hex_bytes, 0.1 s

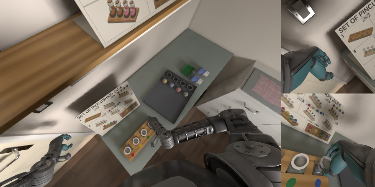R 83 765 42, 0 100 0, -43 0 90, 45, tips 15 15 125, 24 74 126, 6 75 125, -10 41 61. L -449 663 -69, -2 100 0, 58 1 -82, 29, tips 15 -25 124, 24 -69 125, 6 -69 126, -10 -40 66. Base. Head -19 69. Camera 871, 0 93 36, 100 0 0

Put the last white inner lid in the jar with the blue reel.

7FC80580E84F8067FAB02800800800800800800800800800800800800800800800800800800B1B800800800800800800800800800800800800800800800800800
